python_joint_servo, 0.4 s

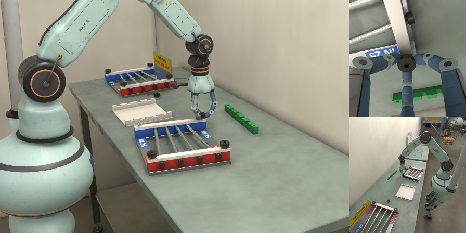R joints -2 35 99 -1 41 -34, 518 13 65, 1 -1 -100, 81 59 0, 22, tips 0 -21 145, 15 11 145, -16 8 145. Torso joints 317. Base. Camera -149 -1251 623, 38 85 -37, 91 -42 -4
arm.servo_j([-0.029, 0.609, 1.734, -0.016, 0.709, -0.591])
arm.gripper.move(0.022)
arm.move_thumb(0.000, -0.021, 0.145)
arm.move_index(0.015, 0.011, 0.145)
arm.move_middle(-0.016, 0.008, 0.145)
torso.move(0.317)
base.move(0.000, 0.000, 0.000)

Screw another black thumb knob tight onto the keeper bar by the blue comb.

arm.servo_j([-0.031, 0.608, 1.739, -0.010, 0.709, 0.350])
arm.gripper.move(0.008)
arm.move_thumb(0.000, -0.010, 0.140)
arm.move_index(0.002, 0.001, 0.137)
arm.move_middle(0.000, 0.000, 0.136)
base.move(0.000, 0.000, 0.001)
